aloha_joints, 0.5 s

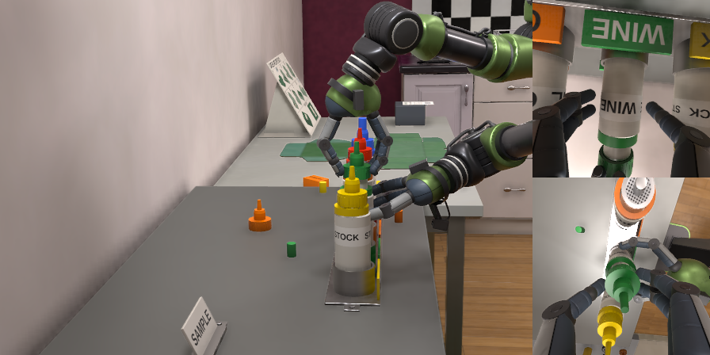R joints -35 -1 108 -13 -71 -160, 443 9 181, -3 -1 -100, -96 -27 3, 38, tips 0 -27 145, 12 28 147, -12 28 147. L joints -63 -4 73 -69 -97 10, 434 9 103, 93 0 -38, 0 100 0, 69, tips 0 43 146, 12 -43 146, -12 -43 146. Torso joints 829. Base. Camera 394 1327 483, 15 -96 -23, -99 -14 -3
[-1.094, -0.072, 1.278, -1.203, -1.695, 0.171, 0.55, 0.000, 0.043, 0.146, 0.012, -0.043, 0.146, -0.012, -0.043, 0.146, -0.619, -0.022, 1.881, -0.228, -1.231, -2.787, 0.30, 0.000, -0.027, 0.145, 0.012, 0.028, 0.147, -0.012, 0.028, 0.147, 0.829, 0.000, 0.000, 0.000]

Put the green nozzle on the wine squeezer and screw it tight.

[-1.091, -0.070, 1.276, -1.203, -1.693, 0.170, 0.54, 0.000, 0.042, 0.145, 0.012, -0.041, 0.146, -0.012, -0.041, 0.146, -0.626, -0.023, 1.847, -0.262, -1.208, -2.728, 0.18, 0.000, -0.016, 0.142, 0.012, 0.017, 0.144, -0.012, 0.018, 0.145, 0.829, 0.000, 0.000, 0.000]
